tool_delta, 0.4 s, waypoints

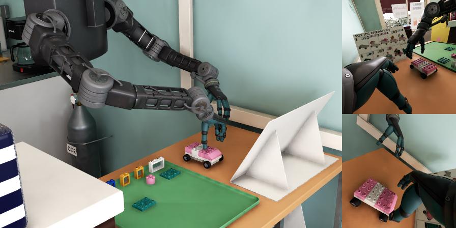R 133 684 1560, 0 100 -1, 67 0 74, 77, tips 14 1 124, 24 92 125, 7 92 125, -10 40 66. L 151 668 1787, -24 90 -37, -60 16 78, 96, tips 15 12 123, 21 -106 124, 4 -106 125, -13 -107 122. Base. Camera 776, -1 34 94, 100 3 0

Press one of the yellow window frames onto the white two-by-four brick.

R500500495500500500500t500499500i499500500m500500500r500500500 L500500500 B500500500
